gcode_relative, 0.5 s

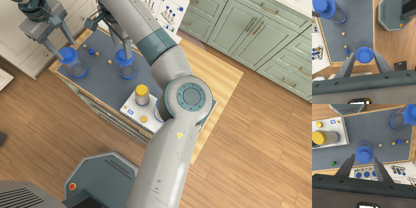R 635 163 196, 0 -1 -100, 27 96 -1, 62. L 511 330 203, 0 -1 -100, -100 -8 0, 62. Base. Camera 350 -139 785, 28 13 -95, 55 -83 5

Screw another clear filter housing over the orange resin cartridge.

T1 G91 G1 X0.2 Y-0.7 Z0.0
T2 G91 G1 X-1.6 Y13.8 Z-3.7 A0.3 B0.1 C5.2 S62.4
